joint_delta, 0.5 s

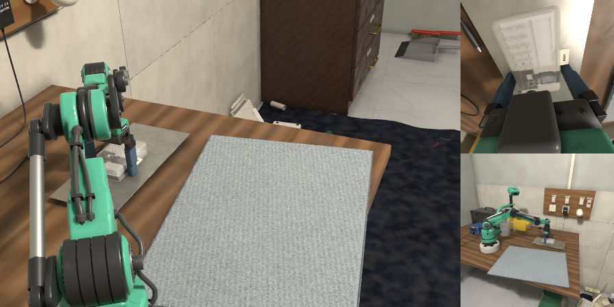R joints -34 67 112 0 90 34, 388 265 29, 0 0 -100, 1 -100 0, 76. Camera -345 -315 619, 77 36 -54, 40 -92 -4

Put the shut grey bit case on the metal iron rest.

R500409435500500500500
